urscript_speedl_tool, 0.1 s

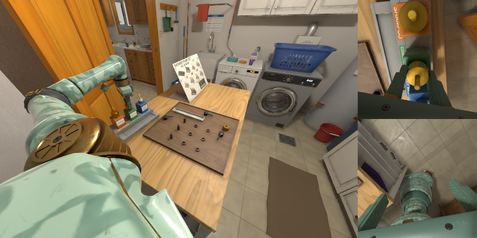R 354 229 23, 0 100 0, 57 0 -82, 110. L -283 363 570, -1 100 0, -60 -1 80, 35. Base. Head 55 39. Camera 489, 0 63 78, 100 0 0

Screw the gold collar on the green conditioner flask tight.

speedl(in_tool([0.000, 0.000, 0.000, 0.00, 0.00, 0.00]), a=5) # right
rq_move(0) # right
speedl(in_tool([0.000, 0.000, 0.000, 0.00, 0.00, 0.00]), a=5) # left
rq_move(178) # left
set_base([0.000, 0.000, 0.00])
set_head([0.00, 0.00])
